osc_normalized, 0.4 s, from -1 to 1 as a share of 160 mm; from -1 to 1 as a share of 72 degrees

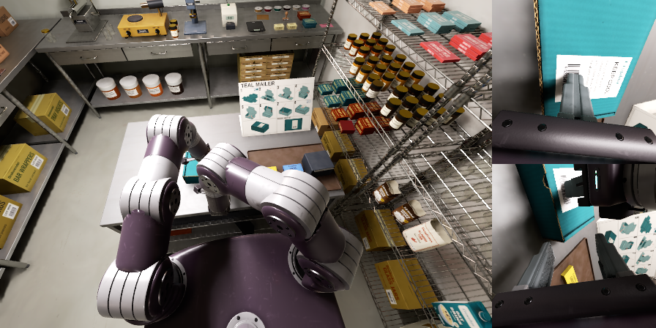R 457 27 149, 81 -7 -58, 57 -5 82, 60. L 561 86 91, 30 -5 -95, 94 -17 30, 0. Base. Head -8 56. Camera 13 -9 901, 55 -8 -83, -14 -99 0

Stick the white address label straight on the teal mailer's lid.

[-0.004, 0.000, 0.002, 0.000, 0.000, 0.000, -0.27, -0.012, 0.308, 0.353, 0.000, 0.000, 0.076, 0.15, 0.000, 0.000, 0.000, 0.000, 0.000]
